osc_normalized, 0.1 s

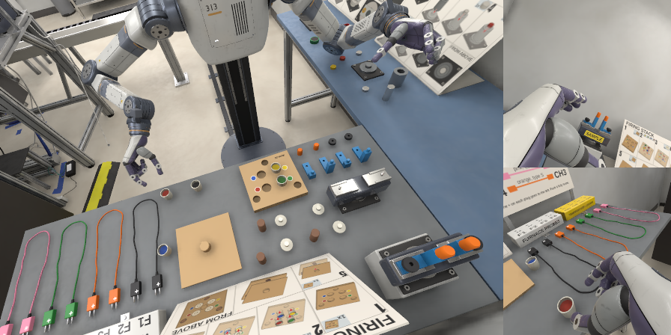R 476 -393 77, 65 30 -70, 42 -91 0, 27, tips 15 17 124, 15 76 126, 6 43 74, -10 41 65, -22 39 60. L 523 342 303, 61 -77 -19, -75 -49 -44, 96, tips 15 12 123, 21 -106 124, 4 -106 125, -13 -107 122, -28 -104 102. Base. Camera 939 -105 665, -54 4 -84, 27 95 -13

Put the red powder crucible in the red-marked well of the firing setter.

[0.040, 0.017, -0.018, 0.000, 0.000, 0.000, 0.43, 0.000, 0.000, 0.000, 0.000, 0.000, 0.000, 0.000, 0.000, 0.000, 0.000, 0.000, 0.000, 0.000, 0.000, 0.000, 0.000, 0.000, 0.000, 0.000, 0.000, 0.000, -1.00, 0.000, 0.000, 0.000, 0.000, 0.000, 0.000, 0.000, 0.000, 0.000, 0.000, 0.000, 0.000, 0.000, 0.000, 0.000, 0.000, 0.000, 0.000]
